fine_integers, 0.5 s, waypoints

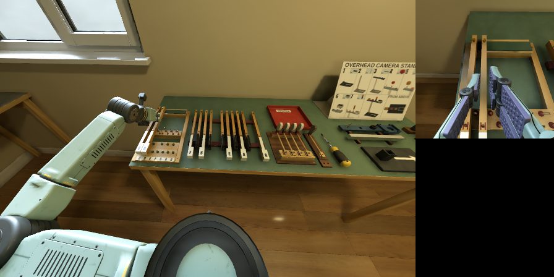R 797 251 85, 73 -5 -68, -6 -100 0, 15. Camera 236 -2 518, 69 -1 -73, -2 -100 0
79681,25069,8540,28580,-915,12419,1516

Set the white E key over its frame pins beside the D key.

79043,15429,11724,28586,-917,12403,1803
